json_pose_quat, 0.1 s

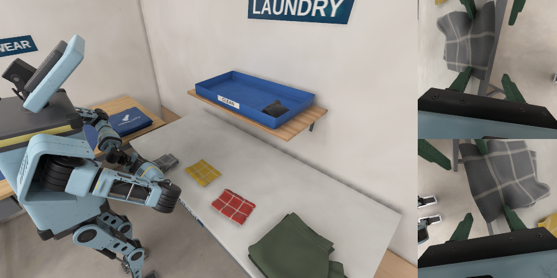R 336 -27 -3, 46 26 -85, 88 1 48, 67. L 316 92 -9, 64 -25 -72, -75 -1 -66, 67. Base. Camera 86 -886 860, 48 65 -59, 78 -63 -6
{"right": {"position": [0.336, -0.027, -0.003], "rotation": [0.083, 0.653, 0.706, 0.262], "gripper": 0.067}, "left": {"position": [0.316, 0.092, -0.009], "rotation": [0.166, -0.627, 0.685, -0.332], "gripper": 0.067}, "base": [0.000, 0.000, 0.000]}

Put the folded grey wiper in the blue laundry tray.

{"right": {"position": [0.337, -0.029, -0.015], "rotation": [0.078, 0.656, 0.708, 0.251], "gripper": 0.066}, "left": {"position": [0.317, 0.092, -0.011], "rotation": [0.165, -0.628, 0.685, -0.331]}}
